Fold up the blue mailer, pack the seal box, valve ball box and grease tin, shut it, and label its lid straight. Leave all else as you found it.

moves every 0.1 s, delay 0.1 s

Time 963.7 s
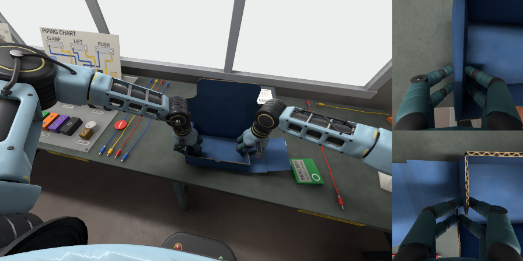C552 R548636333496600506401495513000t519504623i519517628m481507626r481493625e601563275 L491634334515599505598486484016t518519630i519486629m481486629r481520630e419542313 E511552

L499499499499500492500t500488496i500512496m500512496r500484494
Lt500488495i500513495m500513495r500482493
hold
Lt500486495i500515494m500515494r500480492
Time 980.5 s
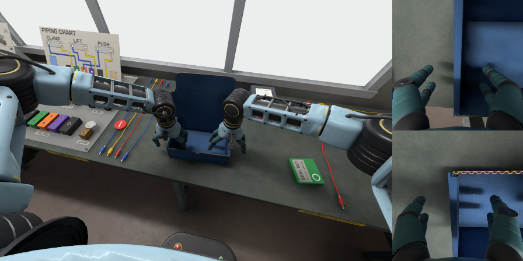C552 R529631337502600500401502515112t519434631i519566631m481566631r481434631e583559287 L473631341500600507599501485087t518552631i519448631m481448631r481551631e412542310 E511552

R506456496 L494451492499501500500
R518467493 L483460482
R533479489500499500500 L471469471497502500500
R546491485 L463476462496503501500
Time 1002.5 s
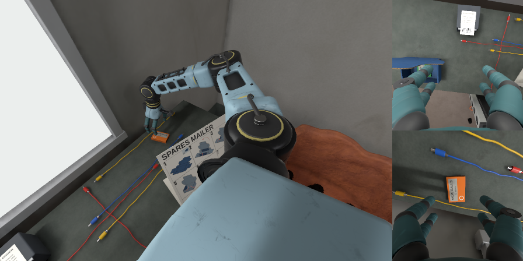C550 R450645382491600503467500406079t519452631i519547631m481548631r481452631e520559354 L398584212485599508548500588088t518552631i519448631m481448631r481552631e419540133 E438550

hold
R501518501500499500500
R501537502500498499500
R502549502
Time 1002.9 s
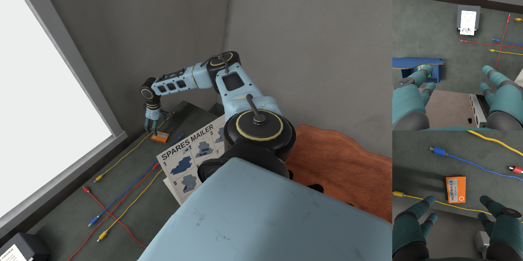C550 R450649382492600503468500405079t519452631i519547631m481548631r481452631e520560354 L398584212485599508548500588088t518552631i519448631m481448631r481552631e419540133 E438550

R501548501
R501540500
R501531499e485514494
R502518499
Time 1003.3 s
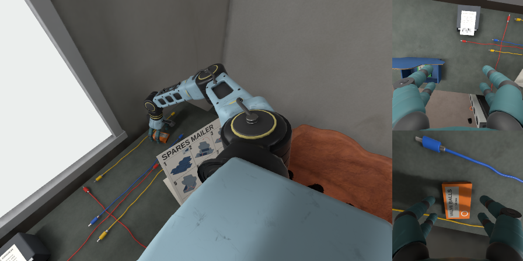C550 R450665383493600502469500405079t519452631i519547631m481548631r481452631e513568352 L398584212485599508548500588088t518552631i519448631m481448631r481552631e419540133 E438550

hold
hold
hold
Rt500505500i500495500m500495500r500505500
hold
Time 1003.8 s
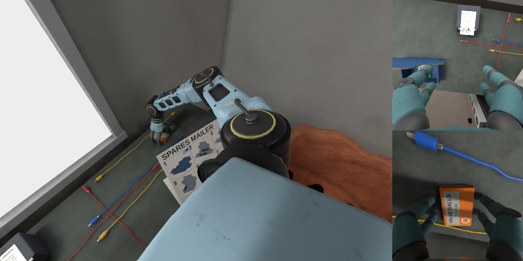C550 R450668383492600503469500405079t519452631i519547631m481548631r481452631e510570351 L398584212485599508548500588088t518552631i519448631m481448631r481552631e419540133 E438550

Rt500506500r500505500
Rt500505500i500495500m500495500r500505500
Rt500505500i500495500m500495500r500505500
Rt500505500i500495500m500495500r500505500
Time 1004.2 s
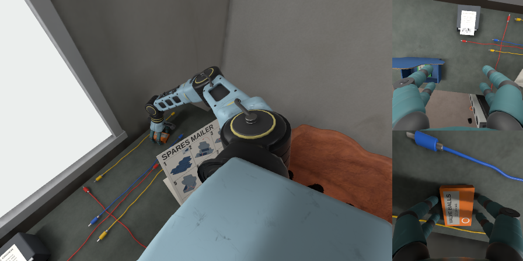C550 R450668383492600503469500405068t519459631i519543631m481543631r481457631e510570351 L398584212485599508548500588088t518552631i519448631m481448631r481552631e419540133 E438550

Rt500505500i500495500m500495500r500505500
Rt500505500i500495500m500495500r500505500
Rt500505500i500495500m500495500r500505500
Rt500505500i500495500m500495500r500505500
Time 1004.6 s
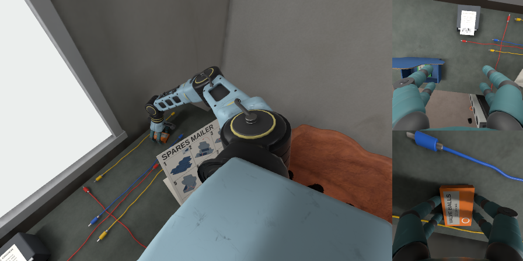C550 R450668383492600503469500405058t519464631i519538631m481538631r481462631e510570351 L398584212485599508548500588088t518552631i519448631m481448631r481552631e419540133 E438550

Rt500501500i500495500m500495500r500505500
Ri500500499m500500499r500505500
Rt500503500i500496500m500496500
Rt500510499i500487498m500486498r500513498
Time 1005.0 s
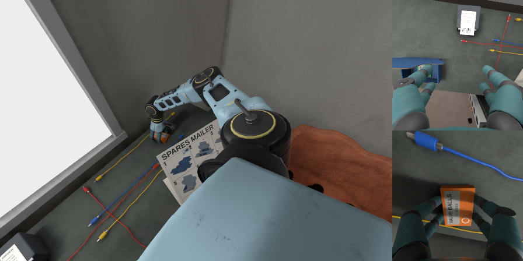C550 R450668383492600503469500405052t519466631i519535631m481535631r481466631e510570351 L398584212485599508548500588088t518552631i519448631m481448631r481552631e419540133 E438550

Rt500515497i500477495m500477495r500521495
Rt500516496i500475494m500475494r500523494
R500497499r500523494
R500485499
R500470499
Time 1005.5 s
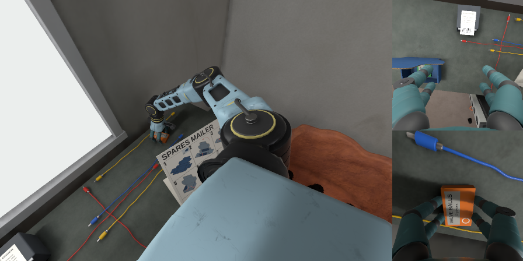C550 R450668383492600503469500405049t519469631i519533631m481533631r481469631e510570351 L398584212485599508548500588088t518552631i519448631m481448631r481552631e419540133 E438550

R500456497
R499449492
R494449482500501500500
R489452471500502500500
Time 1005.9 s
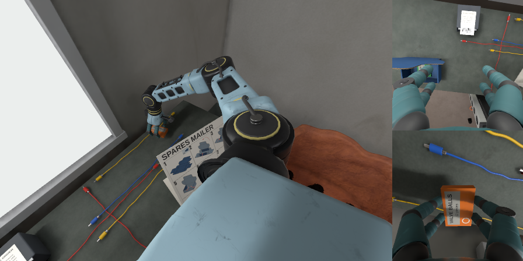C550 R450652381492600503468500405049t519469631i519533631m481533631r481469631e517563354 L398584212485599508548500588088t518552631i519448631m481448631r481552631e419540133 E438550

R485456461500503500500e506483502
R483458456499503500500e499485502
R483460453499504500500
R483461452499504499500
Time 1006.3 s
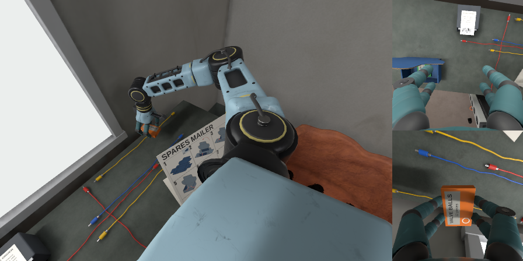C550 R444636368492600504465501406048t519469631i519533631m481533631r481469631e520556355 L398583212485599508548500588088t518552631i519448631m481448631r481552631e419539133 E438550

R483462451499503499500
R483465450499503500500
R484469448499503500500
R484471445499504500500
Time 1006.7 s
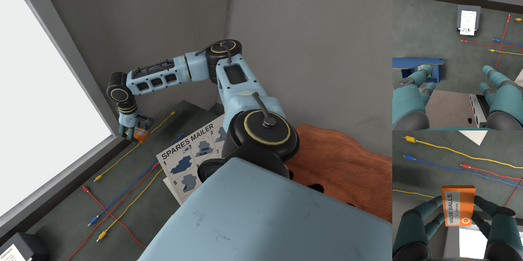C550 R438622350492600504461501408048t519469631i519533631m481533631r481469631e518553355 L398583212485599508548500588088t518552631i519448631m481448631r481552631e419540133 E438550

R485473444e472490496
R485475443500503500500e468488494
R485477443500503500500
R485477442499504500500
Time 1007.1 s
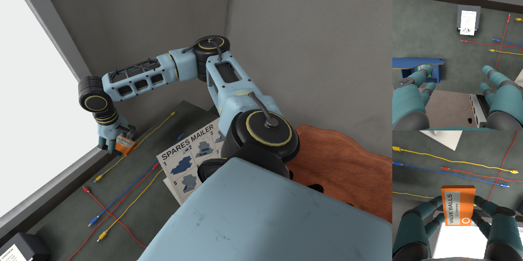C550 R432614330492600505457501410048t519469631i519533631m481533631r481469631e509550354 L398584212485599508548500588088t518552631i519448631m481448631r481552631e419540133 E438550

R486476442499504500500
R487478446499503500500
R492485463
R497493482
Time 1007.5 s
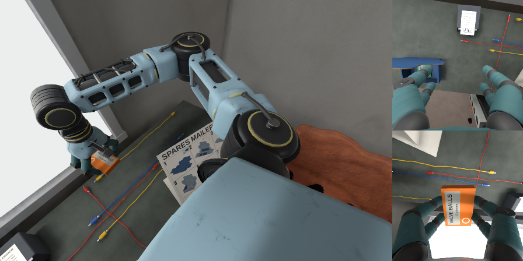C550 R426606310493600505453501412048t519469631i519533631m481533631r481469631e496547350 L398584212485599508548500588088t518552631i519448631m481448631r481552631e419540133 E438550

hold
hold
hold
hold
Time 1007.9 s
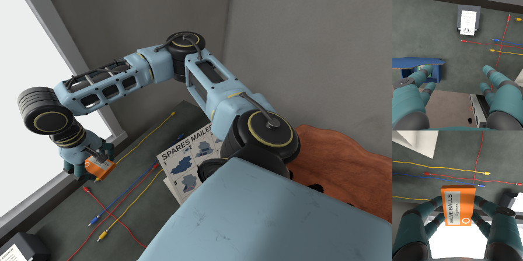C550 R426605307493600504453500412048t519469631i519533631m481533631r481469631e493546348 L398584212485599508548500588088t518552631i519448631m481448631r481552631e419540133 E438550

hold
hold
R502500501
hold
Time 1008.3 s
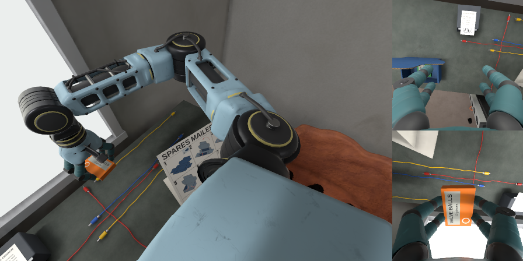C550 R426605307493600504453500412048t519469631i519533631m481533631r481469631e493546348 L398584212485599508548500588088t518552631i519448631m481448631r481552631e419540133 E438550

hold
R501499500
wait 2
E507500
E529500
